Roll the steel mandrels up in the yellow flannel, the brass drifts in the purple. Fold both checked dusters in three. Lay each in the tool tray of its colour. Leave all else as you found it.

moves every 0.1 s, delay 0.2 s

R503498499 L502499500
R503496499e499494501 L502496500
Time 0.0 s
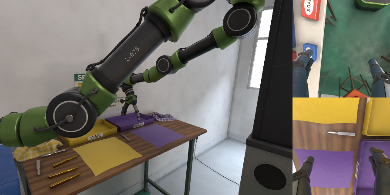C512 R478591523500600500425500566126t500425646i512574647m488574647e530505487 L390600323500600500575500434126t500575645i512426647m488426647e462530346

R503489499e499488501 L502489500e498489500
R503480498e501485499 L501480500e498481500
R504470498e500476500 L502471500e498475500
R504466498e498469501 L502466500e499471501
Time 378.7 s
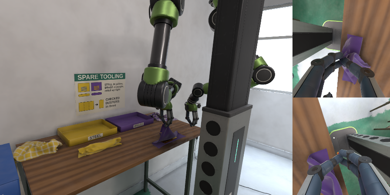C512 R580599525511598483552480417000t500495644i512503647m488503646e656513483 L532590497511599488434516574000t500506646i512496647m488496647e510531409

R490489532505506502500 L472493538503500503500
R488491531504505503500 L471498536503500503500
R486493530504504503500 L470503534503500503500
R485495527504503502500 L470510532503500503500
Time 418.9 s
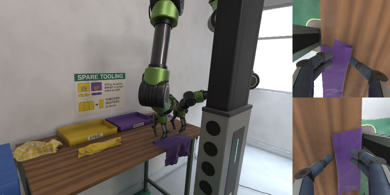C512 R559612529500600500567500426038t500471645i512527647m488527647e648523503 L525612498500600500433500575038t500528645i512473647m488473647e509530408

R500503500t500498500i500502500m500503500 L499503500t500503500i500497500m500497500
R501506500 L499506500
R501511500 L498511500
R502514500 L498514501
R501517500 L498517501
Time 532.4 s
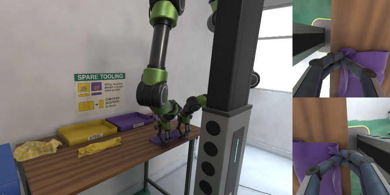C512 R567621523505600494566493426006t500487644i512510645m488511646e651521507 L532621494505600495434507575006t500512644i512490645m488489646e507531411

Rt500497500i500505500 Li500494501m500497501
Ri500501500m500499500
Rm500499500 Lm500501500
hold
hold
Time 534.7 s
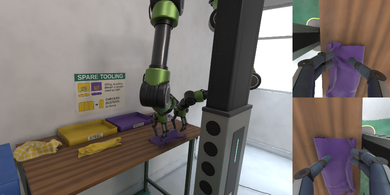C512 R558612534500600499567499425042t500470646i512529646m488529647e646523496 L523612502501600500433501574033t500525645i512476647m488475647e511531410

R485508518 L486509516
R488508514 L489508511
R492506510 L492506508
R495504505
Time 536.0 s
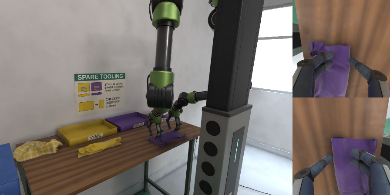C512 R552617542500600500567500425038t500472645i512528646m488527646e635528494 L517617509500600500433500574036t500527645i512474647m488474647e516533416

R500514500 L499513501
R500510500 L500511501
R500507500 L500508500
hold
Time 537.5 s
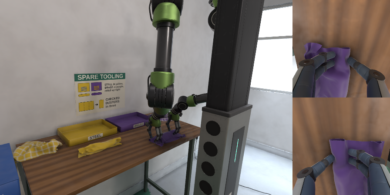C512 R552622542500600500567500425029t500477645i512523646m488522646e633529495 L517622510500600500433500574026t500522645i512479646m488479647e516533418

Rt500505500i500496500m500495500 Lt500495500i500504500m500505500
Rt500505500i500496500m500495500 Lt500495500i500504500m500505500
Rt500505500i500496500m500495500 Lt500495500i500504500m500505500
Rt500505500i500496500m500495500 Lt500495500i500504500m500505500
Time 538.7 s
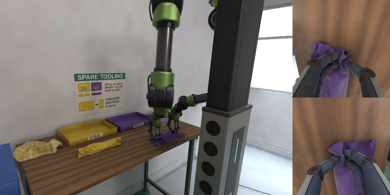C512 R552622542500600500567500425000t500492647i512510647m488509648e633529495 L517622510500600500433500575000t500508647i512491647m488492647e516533418

Ri500493499 Li500504499m500502499
R500502500i500492499 Lt500487494i500509496m500510496
Rt500505498i500497499m500495498 Lt500477488i500515492m500516492
Rt500514493i500491495m500488495 Lt500471483i500520489m500522489
Rt500523487i500484491m500481491
Rt500529482i500478488m500476487
Rt500528483i500479489m500476488 Lm500521489
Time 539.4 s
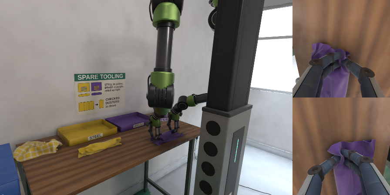C512 R552622542500600500567500425000t500494646i512507647m488508648e633529495 L517622510500600500433500575000t500506646i512494647m488494647e516533418

hold
R500501500 L499502499
hold
hold
hold
R499501500
L499502500
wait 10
R499497500 L499498500
R499493500 L499494500
R499487501 L498488501
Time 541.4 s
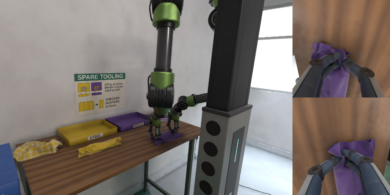C512 R551622542500600500567500425000t500494646i512507647m488508648e633529496 L517622510500600500433500575000t500506646i512494647m488494647e516534419

R499482502 L498482502
R498479503 L497479503
R497479503 L496479504
R495479505 L494479505
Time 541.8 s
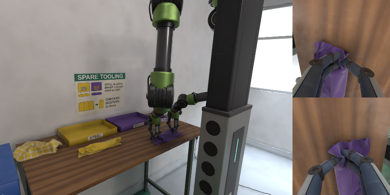C512 R551617542500600500567500425000t500494646i512507647m488508648e634528495 L516617511500600500433500574000t500506646i512494647m488494647e516533417

R493479507 L492480507
R492480510 L490480509
R490481511 L489481510
R489482512 L489482511
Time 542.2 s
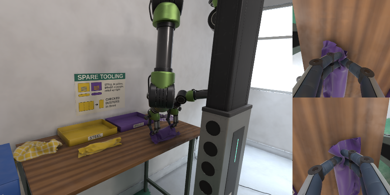C512 R549610545500600500567500425000t500494646i512507647m488508648e634528494 L514610514500600500433500574000t500506646i512494647m488494647e517533417

R489482512 L489482511
R489483512 L489483511
R489483512 L489483512
R489484512 L488484512
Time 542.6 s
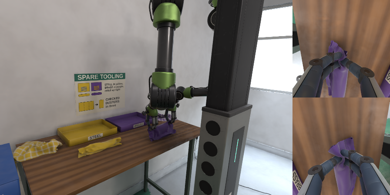C512 R545606548500600499567500425000t500494646i512507647m488508648e630529494 L511606517500600500433500575000t500506646i512494647m488494647e518534420

R488484513 L488484512
R488485513 L487485512
R487485514 L487485513
R487486514 L487487513
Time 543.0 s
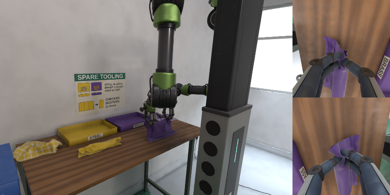C512 R542601552500600500567500425000t500494646i512507647m488508648e626531496 L507601521500600500433500575000t500506646i512494647m488494647e519534423

R488487514 L487487514
R487488514 L486488514
R487490514 L486489514
R486490515 L486490514
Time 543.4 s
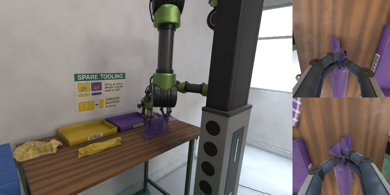C512 R538597557500600499567500425000t500494646i512507647m488508648e621532498 L503597526500600500433500575000t500506646i512494647m488494647e520535427

R487491515 L486491514
R488491514 L487492513
R489493512 L488493511
R491494509 L491494508
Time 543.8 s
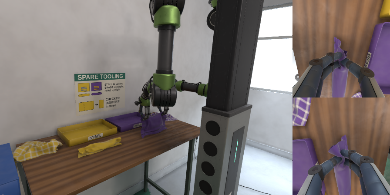C512 R533594563500600499567500425000t500494646i512507647m488508648e616534501 L498594532500600500433500575000t500506646i512494647m488494647e520535432

R494496506 L493496506
hold
hold
hold
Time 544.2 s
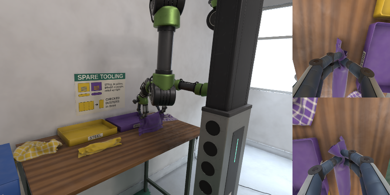C512 R530593565500600499567500425000t500494646i512507647m488508648e613534503 L496593534500600500433500575000t500506646i512494647m488494647e519535435

hold
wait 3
R502503498 L502503497
R504508496 L504508496
R507516493 L506515493
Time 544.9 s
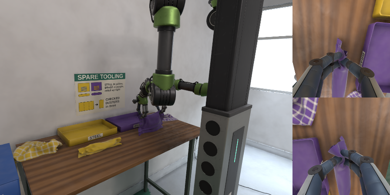C512 R530594565500600500567500425000t500494646i512507647m488508648e613534503 L496594534500600500433500575000t500506646i512494647m488494647e519535435

R509521491 L509521490
R511524489 L510524488
R512524487 L512524486
R513523485 L513523485
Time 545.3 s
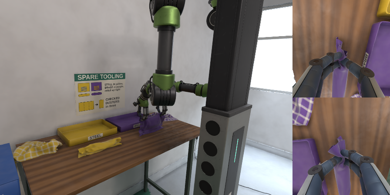C512 R533600563500600499567500425000t500494646i512507647m488508648e615534501 L498600531500600500433500574000t500506646i512494647m488494647e520535433

R515523484 L514523484
R516522483 L516522483
R517521482 L516521482
R518520481 L517519481
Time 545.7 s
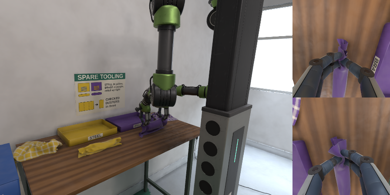C512 R536607558500600500567500425000t500494646i512507647m488508648e619533499 L502607527500600500433500574000t500506646i512494647m488494647e520535430

R518518481 L517518480
R519517480 L518517480
R519515480 L519516479
R520514479 L519515478
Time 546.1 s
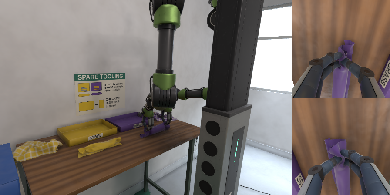C512 R541613553500600500567500425000t500494646i512507647m488508648e624532497 L507613522500600500433500574000t500506646i512494647m488494647e519535426

R520513478 L520513478
R521513478 L520512477
R521512478 L520512477
R520510480 L518511479
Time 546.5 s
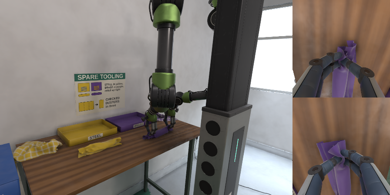C512 R548618546500600500567500425000t500494646i512507647m488508648e630530496 L513618515500600500433500575000t500506646i512494647m488494647e518534421

R517508482 L516509482
R513507485 L513506486
R509505489 L509504490
R506503494 L505503493
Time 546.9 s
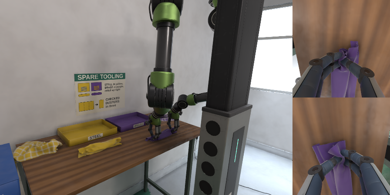C512 R553621540500600500567500425000t500494646i512507647m488508648e635528495 L518621509500600500433500575000t500506646i512494647m488494647e516533417

hold
hold
R501500499
hold
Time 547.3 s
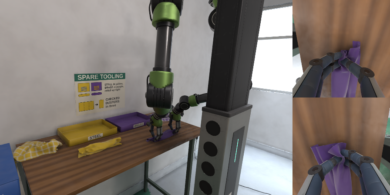C512 R554621539500600500567500425000t500494646i512507647m488508648e637527496 L519621508500600500433500574000t500506646i512494647m488494647e515533417

hold
Rt500523486i500482491m500480490 Lt500477486i500517491m500518490
Rt500509494i500494496m500492495 Lt500491494i500505496m500506496
Rt500492499i500507499m500506498 Lt500508499i500492499m500492499
Rt500486500i500512500m500511499 Lt500514500i500488500m500488500
Rt500485501i500513501m500513500 Lt500515501i500486501m500486501
Rt500490501i500508501m500509501 L501499500t500511501i500492501m500492501
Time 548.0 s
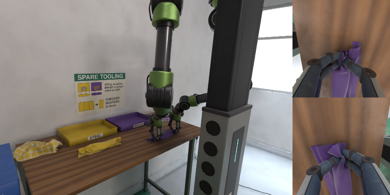C512 R554621539500600500567500425012t500485645i512514646m488514646e637527496 L519621508500600500433500574012t500515645i512486646m488486646e515533416

Rt500497500i500503500m500503500 Lt500503500
hold
Rt500501500
Rt500501500 Lt500499500
hold
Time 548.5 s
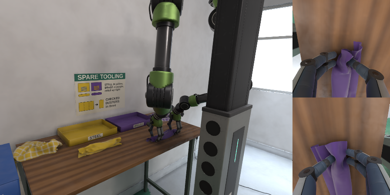C512 R554621539500600500567500425022t500480645i512519646m488519646e637527496 L519621508500600500433500574023t500520645i512481646m488481647e515533416

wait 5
R500494500500501500500t500499500i500501500m500501500 L500494500500499500500t500501500i500499500m500499500
R500487500500503500500 L499488500500497500500
R500479501500505500500 L498480499500495500500
R500476502500506500500 L498476499500494500500
R500480503500508500500 L498480500500492500500
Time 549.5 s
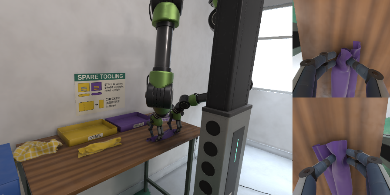C512 R554618539500600500565500424024t500479645i512520647m488520646e638527495 L519618508500600500431500573024t500521645i512480646m488480647e515533416

R500487503500509500500 L498487500500491500500
R500493503500510499500 L497493501500491500500
R499496503500510499500 L497496501500490500500
R499496504499510499500 L497497502500490500500
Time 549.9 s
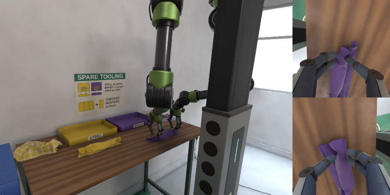C512 R554613540500600499556500417024t500479645i512520647m488520646e639527495 L518613508500600500424500565024t500521645i512480646m488480647e515533415

R499497504499511499500 L497497501500489500500
R499497504498511499500 L497498502500489500500
R498497503498512499500 L497498501500488500500
R498497504498512499500 L497498501500488500500
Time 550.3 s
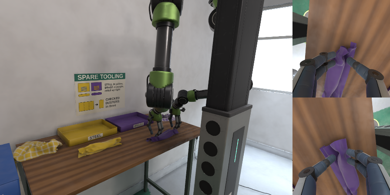C512 R554612541501600498547498412024t500479645i512520647m488520646e637527496 L517612509501600500418500557024t500521645i512480646m488480647e515533417

R498498504498512499500 L498498501500488500500
R498498504498512499500 L497498501500488501500
R498498504497513499500 L497499502500488501500
R498498504497513499500 L497499502500487500500
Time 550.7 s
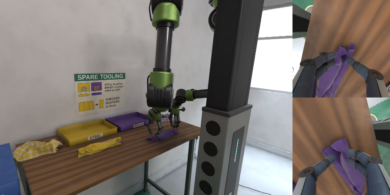C512 R553611543501600496535495407024t500479645i512520647m488520646e634528497 L516612509501600501411500546024t500521645i512480646m488480647e516534419

R498498504497513499500 L497499502500487500500
R498499504497513499500 L497498501499487500500
R498499504497513499500 L497498501499487500500
R498499504497513499500 L497499502500488500500
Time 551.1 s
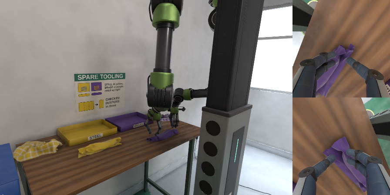C512 R552611544501600492522492403024t500479645i512520647m488520646e631530497 L515612510500600500406500533024t500521645i512480646m488480647e516534422

R499499504497512499500 L498499502500488500500
R498499505497512499500 L498499502500488500500
R498499505497512500500 L498499502500487500500
R498499504497512500500 L497499502500487500500
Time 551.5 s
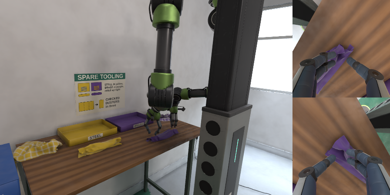C512 R552611545501599488508488401024t500479645i512520647m488520646e628531498 L514611511500600500402500520024t500521645i512480646m488480647e517535425

R498499503497511500500 L497499502500488500500
R498499502498508499500
hold
L500500499500498500500
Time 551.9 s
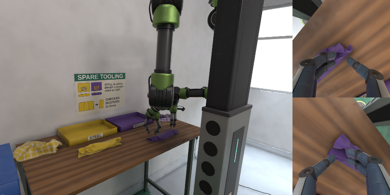C512 R551611547499599485495485401024t500479645i512520647m488520646e625532498 L513611511500600500400500506024t500521645i512480646m488480647e518535427

R501500500500501500500
hold
hold
R500500500499503500500 L500499500500497500500
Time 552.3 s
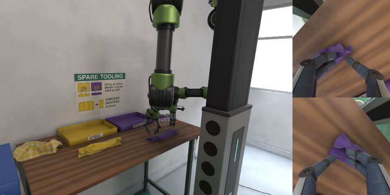C512 R551611547499599485494485401024t500479645i512520647m488520646e624532499 L513611511500600500400500505024t500521645i512480646m488480647e518535427

R499500502498507500500 L499499501500493500500
R498499503497510500500 L498500502500490500500
R498499504497511500500 L498500502500489500500
R498499503497511500500 L498500502500489500500
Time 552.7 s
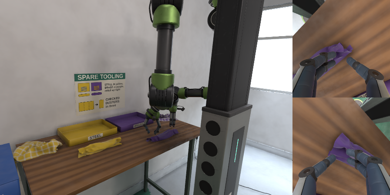C512 R551611548498599483488483402024t500479645i512520647m488520646e623532499 L513611512500600500400500500024t500521645i512480646m488480647e518535429

R498500503497511500500 L498500501500489500500
R498500503498511501500 L498501501500488500500
R498500503498511501500 L498501501500488500500
R498500503498511501500 L498501502500488500500
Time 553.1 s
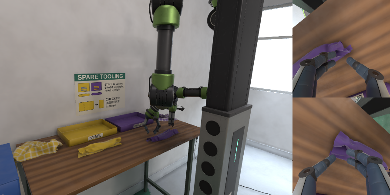C512 R550611549496598480476480405024t500479645i512520647m488520646e620533499 L512611512500600500401501487024t500521645i512480646m488480647e518535431

R499501503497512501500 L498501501500489500500
R499501503497512501500 L498502501500489500500
R499501503497512501500 L498502501500488500500
R498501503498512501500 L499502502500488500500
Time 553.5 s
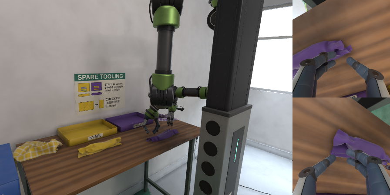C512 R549611550492597478465477409024t500479645i512520647m488520646e618533500 L512612513501600500403501475024t500521645i512480646m488480647e519535434

R498501503498511501500 L499502502499488500500
R498501503498511501500 L499503502499488500500
R498502503497512501500 L498503502500488500500
R498502503497512501500 L498503501500488501500
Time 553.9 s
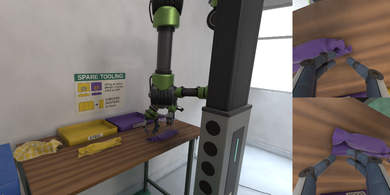C512 R548611551488597477454474415024t500479645i512520647m488520646e616534500 L511613514501600500407501462024t500521645i512480646m488480647e519535437

R499502503497512502500 L498503501500488500500
R499502503498512502500 L499503501500488500500
R499502503498512502500 L499504501500488500500
R498502502498512502500 L499504501500488500500
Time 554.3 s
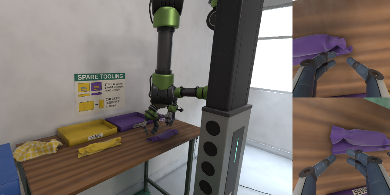C512 R548612553482595476442470424024t500479645i512520647m488520646e614534501 L510614515500600500414500449024t500521645i512480646m488480647e519535440

R498502502498512502500 L499504501500488500500
R498502502498511502500 L499503502500489500500
R499502502498510501500 L499503502500490500500
R499501501499508501500 L500503501500493500500
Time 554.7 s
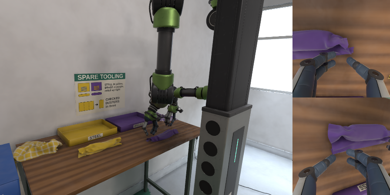C512 R547613553478595477435468432024t500479645i512520647m488520646e613534501 L510615515500600500421500439024t500521645i512480646m488480647e520535443

R500501500499505501500 L500502500500495500500
hold
L500500499500498500500
R500500499500501500500
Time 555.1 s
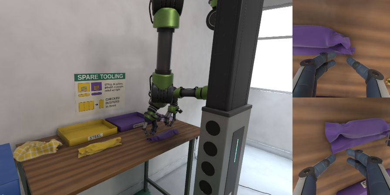C512 R546614554475594477430466437024t500479645i512520647m488520646e612534501 L510616516500600500425500434024t500521645i512480646m488480647e520535445

hold
hold
hold
L501501499
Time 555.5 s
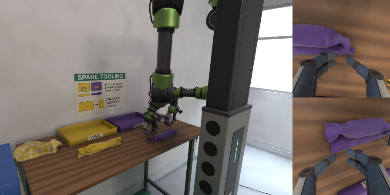C512 R546614554475594477430466438024t500479645i512520647m488520646e612534502 L510616516500600500426500433024t500521645i512480646m488480647e519535445

L501504498
L500509497
L500512496
L499513496
L500512496
